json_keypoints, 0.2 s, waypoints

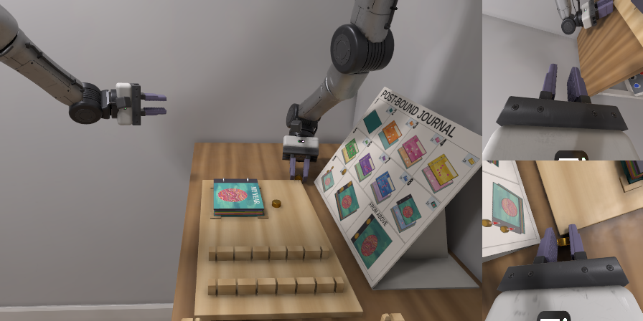R 263 -149 23, -70 13 -71, 19 98 0, 23. L 282 211 205, 26 -96 -6, -9 4 -99, 21. Base. Camera -688 86 452, 92 -8 -38, -7 -100 3
{"right": {"points": [346.8, -164.8, 107.5, 259.1, -169.9, 22.9, 267.4, -127.6, 22.8]}, "left": {"points": [251.2, 326.5, 212.7, 280.3, 211.7, 184.8, 284.2, 210.1, 225.7]}, "base": [0.0, 0.0, 0.000]}

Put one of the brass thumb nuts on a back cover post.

{"right": {"points": [346.7, -165.0, 107.8, 261.3, -159.0, 23.0, 265.2, -139.2, 23.0]}, "left": {"points": [251.6, 326.3, 212.4, 280.7, 211.4, 184.5, 284.6, 209.9, 225.4]}, "base": [-0.1, 0.0, 0.000]}
